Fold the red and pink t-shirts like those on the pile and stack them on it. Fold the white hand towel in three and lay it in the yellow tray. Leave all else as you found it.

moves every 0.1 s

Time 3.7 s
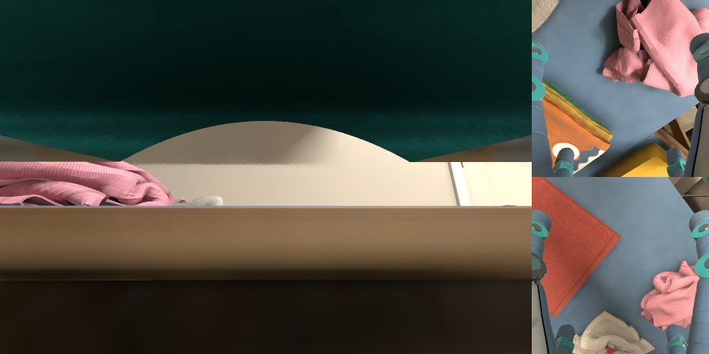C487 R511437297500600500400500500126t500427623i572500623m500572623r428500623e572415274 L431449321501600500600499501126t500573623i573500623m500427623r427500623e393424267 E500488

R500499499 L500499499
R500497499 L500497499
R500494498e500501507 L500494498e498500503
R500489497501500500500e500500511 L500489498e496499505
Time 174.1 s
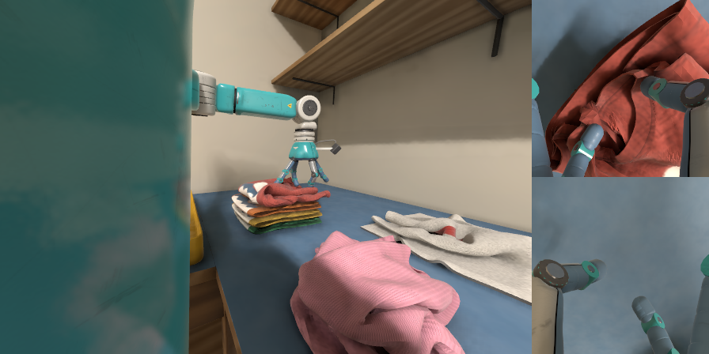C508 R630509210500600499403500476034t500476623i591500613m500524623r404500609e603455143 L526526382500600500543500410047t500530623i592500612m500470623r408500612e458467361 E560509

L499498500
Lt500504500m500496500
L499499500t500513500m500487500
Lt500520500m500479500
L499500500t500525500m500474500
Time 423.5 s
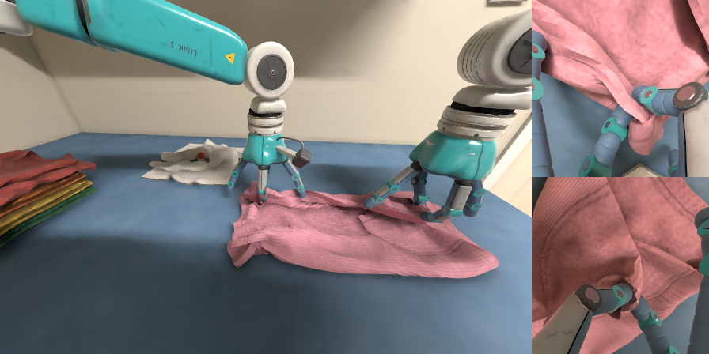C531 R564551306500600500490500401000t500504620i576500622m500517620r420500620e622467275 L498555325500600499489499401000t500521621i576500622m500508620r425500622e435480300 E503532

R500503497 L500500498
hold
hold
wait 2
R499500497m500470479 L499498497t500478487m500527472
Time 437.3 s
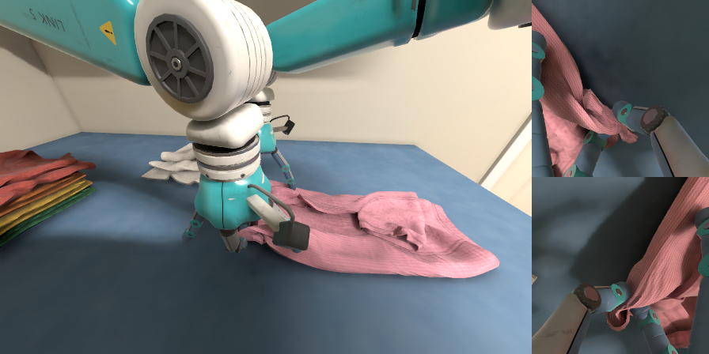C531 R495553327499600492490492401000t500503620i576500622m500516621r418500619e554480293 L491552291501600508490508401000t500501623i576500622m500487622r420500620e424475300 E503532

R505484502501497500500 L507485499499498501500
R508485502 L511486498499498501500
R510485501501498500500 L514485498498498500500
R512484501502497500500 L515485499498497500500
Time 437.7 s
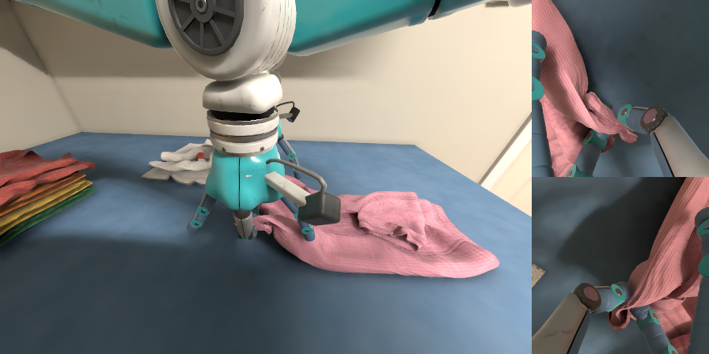C531 R498546328499600494493494400000t500503620i576500622m500516621r417500619e558476294 L495546291500600506494506400000t500501623i576500622m500487622r420500620e427472301 E503532

R513484501e514486503 L517485499499497500500
R515484500501498500500 L520485498499498500500
R516484500501498500500 L522484498499498500500
R517484500501497500500 L523484498499498500500
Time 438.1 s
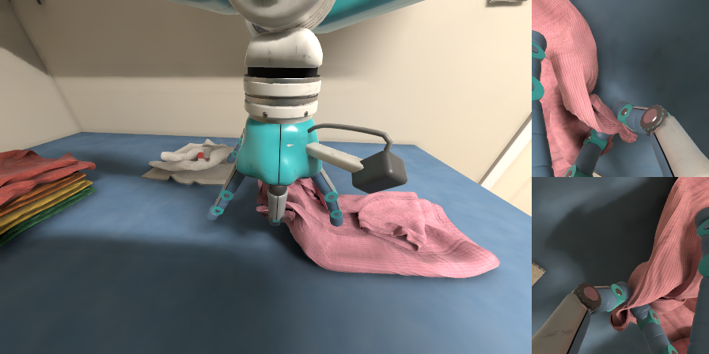C531 R504540329500600496497496400000t500503620i576500622m500516621r417500619e565470295 L503540291500600504497504400000t500501623i576500622m500487622r420500620e435470301 E503532

R518483499501497500500 L524484498499498499500
R514486499501498500500 L519487499499498499500
R507493499 L509493499
hold
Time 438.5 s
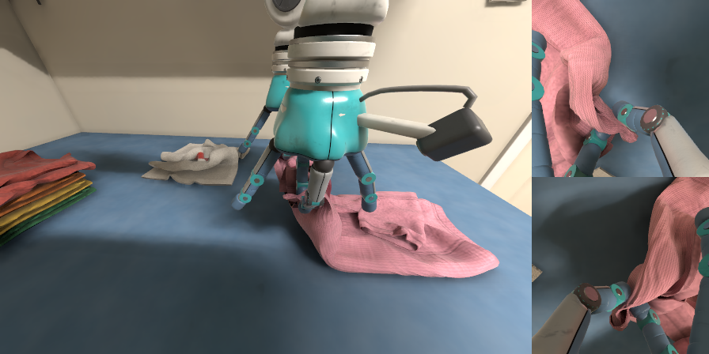C531 R510535329499600497500497400000t500503620i576500622m500516621r417500619e571467295 L511535291500600503500503400000t500501623i576500622m500487622r420500620e441468300 E503532

hold
hold
hold
B500500496
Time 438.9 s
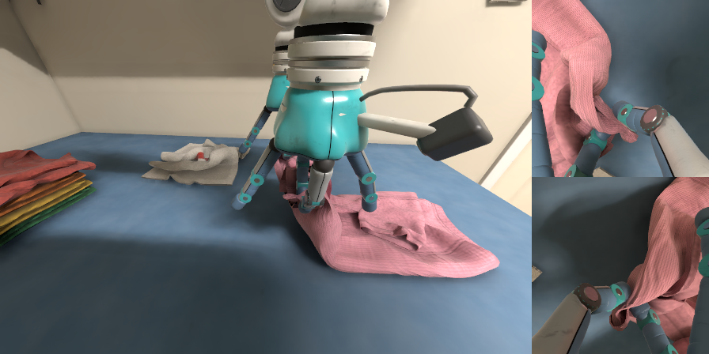C531 R510535329500600497500497400000t500503620i576500622m500516621r417500619e572467295 L511535291501600503500503400000t500501623i576500622m500487622r420500620e441468300 E503532

B502500483
B503500464
L502499499 B504499448
R502498500 B505497441
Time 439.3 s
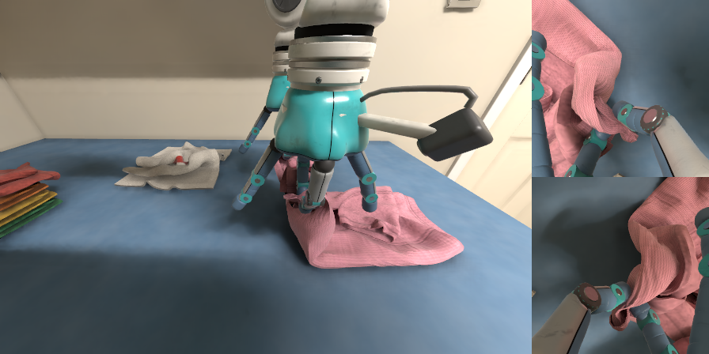C531 R510535329500600497500497400000t500503620i576500622m500516621r417500619e570467297 L511535291501600503500503400000t500501623i576500622m500487622r420500620e439468299 E503532

B506495440
B505493446
B504491461
B503489479
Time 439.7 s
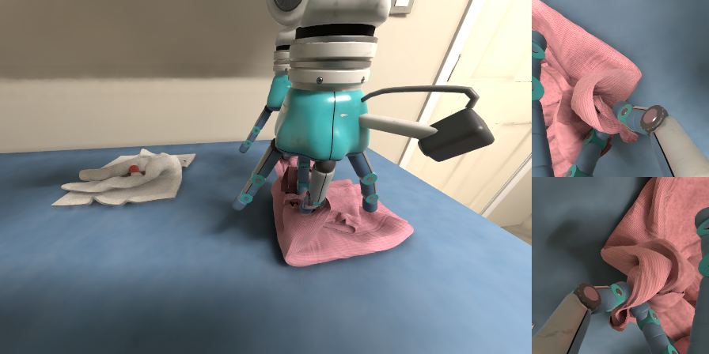C531 R510535329499600497500497400000t500503620i576500622m500516621r417500619e571467295 L511535291500600503500503400000t500501623i576500622m500487622r420500620e441468299 E503532

hold
R498498498 L499498498
hold
hold
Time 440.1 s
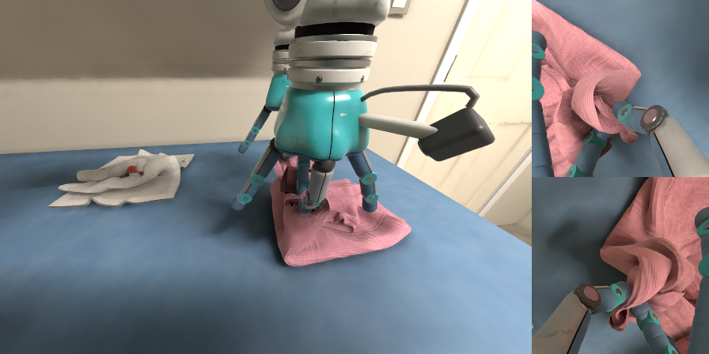C531 R509535329500600497500497400000t500503620i576500622m500516621r417500619e571467295 L511535291501600503500503400000t500501623i576500622m500487622r420500620e441468300 E503532

hold
hold
R500499499
hold
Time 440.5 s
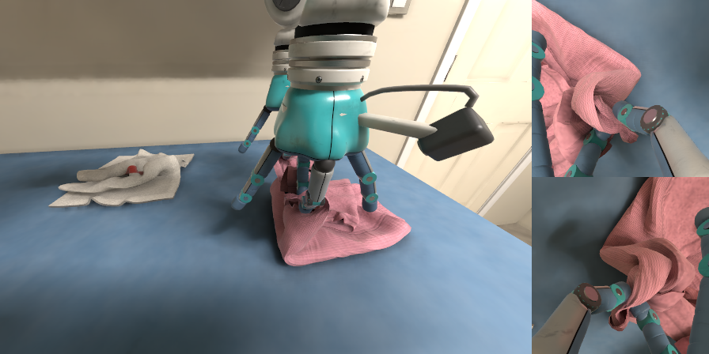C531 R509535329500600497500497400000t500503620i576500622m500516621r417500619e571467295 L511535291501600503500503400000t500501623i576500622m500487622r420500620e441468300 E503532

hold
hold
R505499500500499500500 L507499501500499499500 B500500500
R510499502500497500500 L513499502500497499500
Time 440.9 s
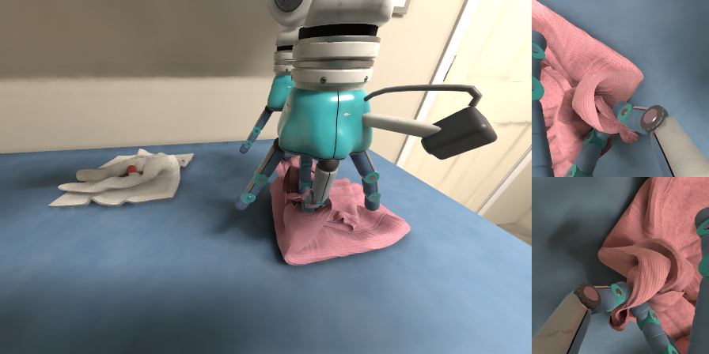C531 R511535329500600497501497400000t500503620i576500622m500516621r417500619e572467295 L513535292501600503501503400000t500501623i576500622m500487622r420500620e442468300 E503532

R514499502500496500500 L516499502500497499500
R512500503500496500500 L515500504500496499500
R511501504500497500500 L515501505499496499500
R511500503500497500500 L515501503499497498500
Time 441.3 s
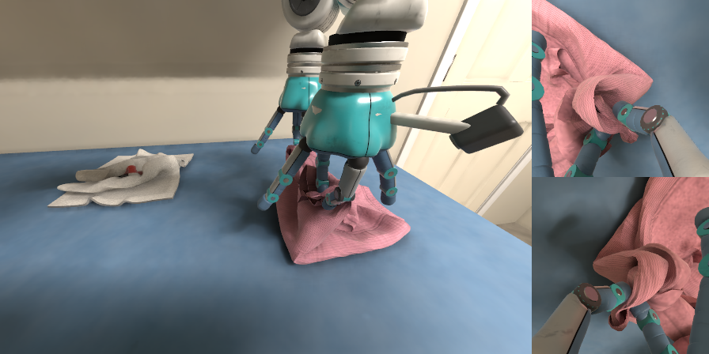C531 R516536331500600496506496400000t500503620i576500622m500516621r417500619e576468295 L519536294502600502507502400000t500501623i576500622m500487622r420500620e447469299 E503532

R512500502500496500500 L515501502500497498500
R511501503500496499500 L514502503500497499500
R511502503500497499500 L514502504500496499500
R511503503500497500500 L514502503500496498500
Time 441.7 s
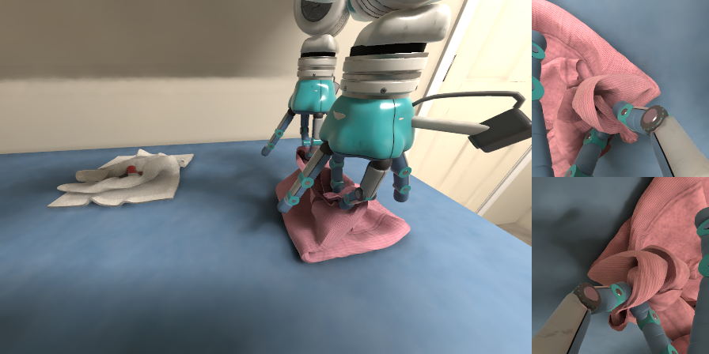C531 R521537332501600496512496401000t500503620i576500622m500516621r417500619e579468295 L526537296504600502512501401000t500501623i576500622m500487622r419500620e452471298 E503532

R511503503500497500500 L514503502500497498500
R511504503501497500500 L513505502500498498500
R511506503501498500500 L513506503501498498500
R510508502500498500500 L513508503501498498500
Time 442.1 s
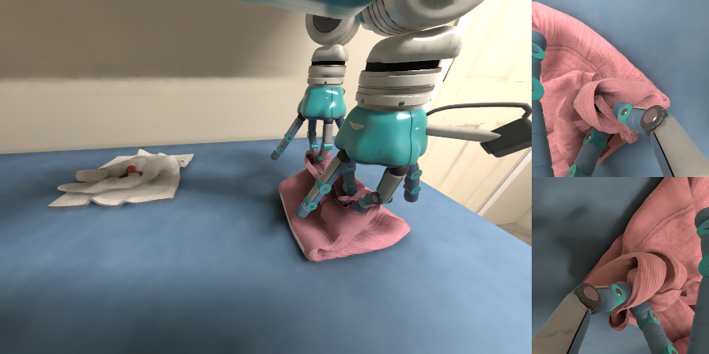C531 R526540334501600497516497401000t500503620i576500622m500516621r417500619e582470294 L531540298507600502516501401000t500501623i576500622m500487622r419500620e457473296 E503532

R510509502500498500500 L513510503501498498500
R510511503500498500500 L512511502500498499500
R510512503500498500500 L512512502500497499500
R510511502500498500500e504504499 L511512502501498498500
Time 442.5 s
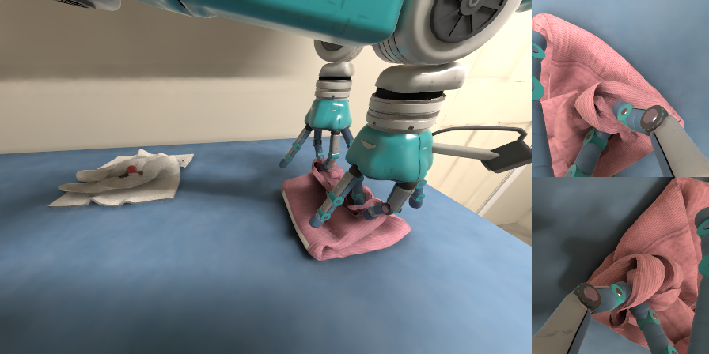C531 R530545335501600496519496402000t500503620i576500622m500516621r417500619e584473294 L537545299509600503519501402000t500501623i576500622m500487622r419500620e462477294 E503532

R506507501 L507507501501499498500
R502501500
L501498498
R500498499
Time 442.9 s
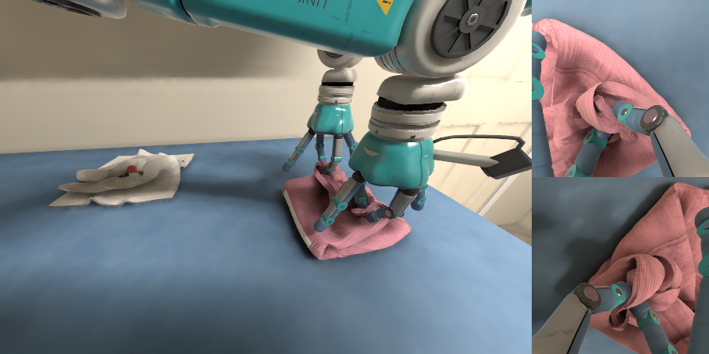C531 R531547336501600496519496402000t500503620i576500622m500516621r417500619e585473294 L538546299510599504520502402000t500501623i576500622m500487622r419500620e463478293 E503532

hold
hold
hold
Rt500520482m500468476 Lt500476479m500535472
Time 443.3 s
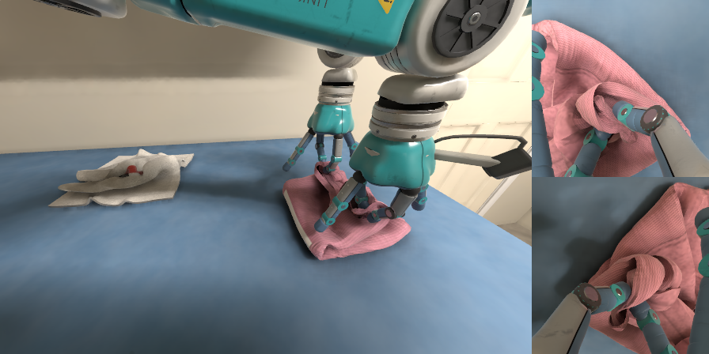C531 R531546336501600496519496402000t500503620i576500622m500516621r417500619e585473294 L538546299510599504520502402000t500501623i576500622m500487622r419500620e463478293 E503532

Rt500509491i505500498m500476485r496500497 Lt500487488i505500497m500525483r494500496
Rt500486500i513500493m500496497r493500495 Lt500510499i514500492m500503496r488500491
Rt500471503i515500491m500512502r488500491 Lt500524501i515500491m500485501r489500492
Rt500474503i512500492m500517503 Lt500527501m500480502r486500489
